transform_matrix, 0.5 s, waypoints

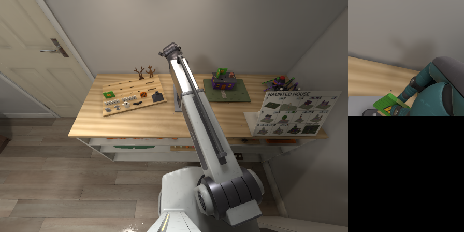R 774 136 207, 0 1 -100, 83 -56 0, 0, tips 21 38 123, 21 55 121, 5 29 74, -8 26 70, -17 29 63. Base. Head 0 57. Camera 24 172 799, 54 0 -84, 0 -100 0
matrix: 0.559 0.829 0.001 0.774 0.829 -0.559 0.008 0.136 0.007 -0.004 -1.000 0.207; gripper: 0.000; thumb: 0.021 0.038 0.123; index: 0.021 0.055 0.121; middle: 0.005 0.029 0.074; ring: -0.008 0.026 0.070; little: -0.017 0.029 0.063
base: 0.000 0.000 0.000
head: 0.000 1.000

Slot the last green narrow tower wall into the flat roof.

matrix: 0.887 0.462 0.001 0.791 0.462 -0.887 0.000 -0.066 0.001 0.000 -1.000 0.251; thumb: 0.022 0.049 0.119; index: 0.021 0.046 0.118; middle: 0.006 0.029 0.074; ring: -0.008 0.026 0.068; little: -0.017 0.030 0.064
